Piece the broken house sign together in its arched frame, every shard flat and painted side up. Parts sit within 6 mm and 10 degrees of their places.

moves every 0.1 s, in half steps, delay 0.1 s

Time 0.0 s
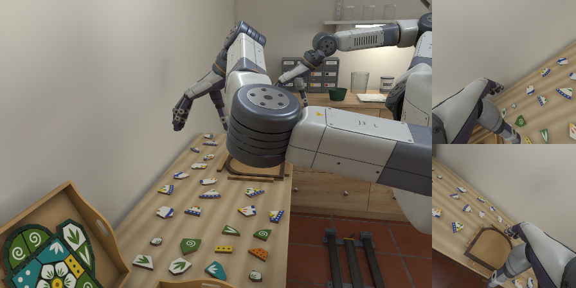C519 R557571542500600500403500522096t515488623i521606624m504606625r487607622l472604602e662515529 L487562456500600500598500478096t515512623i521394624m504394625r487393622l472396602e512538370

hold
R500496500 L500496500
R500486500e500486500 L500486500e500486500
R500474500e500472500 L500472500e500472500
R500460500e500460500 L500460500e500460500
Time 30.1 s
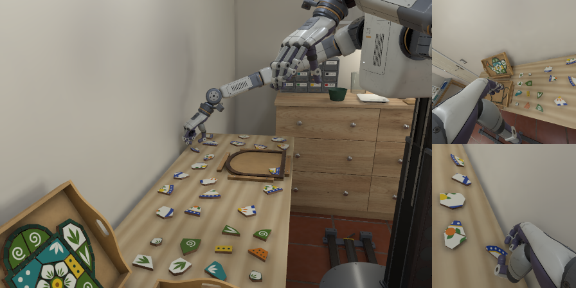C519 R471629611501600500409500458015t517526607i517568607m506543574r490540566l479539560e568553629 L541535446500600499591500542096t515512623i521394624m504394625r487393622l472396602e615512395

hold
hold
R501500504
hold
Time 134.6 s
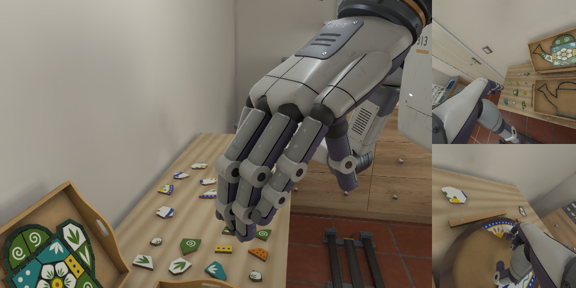C519 R522629558501600500454500589032t516515608i516579609m506543574r490541566l478538559e590597478 L511535312500600500591500542096t515512623i521394624m504394625r487393622l472396602e585512262

R417500402498428501500l500501501
R417500402498428501500
R415500404498428501500
R413500405498428501500
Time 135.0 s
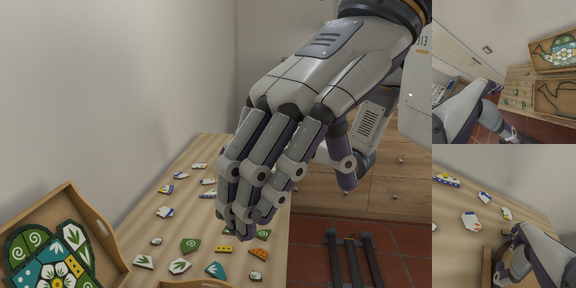C519 R507629541501600500420501560032t516515608i516579609m506543574r490541566l478539560e592597479 L511535312500600500591500542096t515512623i521394624m504394625r487393622l472396602e585512262

R413500405498428501500
R414500402498428501500
R415500404498428501500
R416500405500428500500
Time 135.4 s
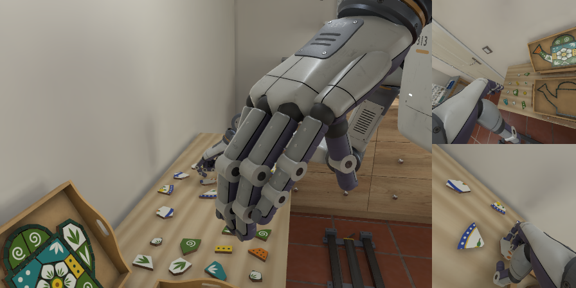C519 R490629520501600500401501514032t516515608i516579609m506543574r490541566l478539560e587595484 L511535312500600500591500542096t515512623i521394624m504394625r487393622l472396602e585512262

R415500404500428500500
R412500403498428501500
R415500406498428501500
R415502406498428501500
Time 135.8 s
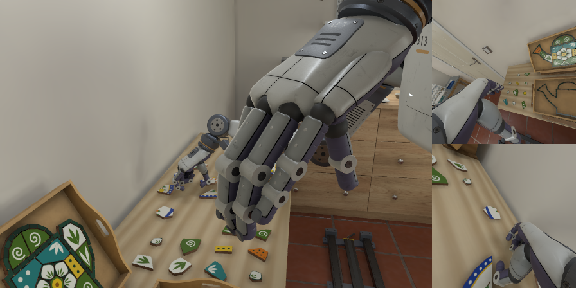C519 R472629500501600501407501463032t516515608i516579609m506543574r490541566l478539560e573589488 L511535312500600500591500542096t515512623i521394624m504394625r487393622l472396602e585512262

R415506406500430500500
R426510418500438500500
R446512440498454501500
R470510465498474501500
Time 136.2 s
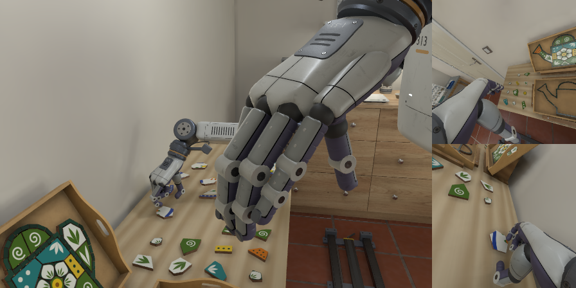C519 R456631482501600501434501425032t516515608i516579609m506543574r490541566l478539560e550576485 L511535312500600500591500542096t515512623i521394624m504394625r487393622l472396602e585512262

R489506485500490500500
hold
hold
hold
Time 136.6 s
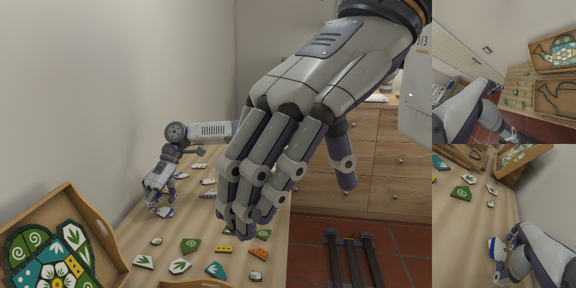C519 R454632479501600501440501420032t516515608i516579609m506543574r490541566l478539560e543570482 L511535312500600500591500542096t515512623i521394624m504394625r487393622l472396602e585512262

R500512500
R499522498
R499520498
R500512500
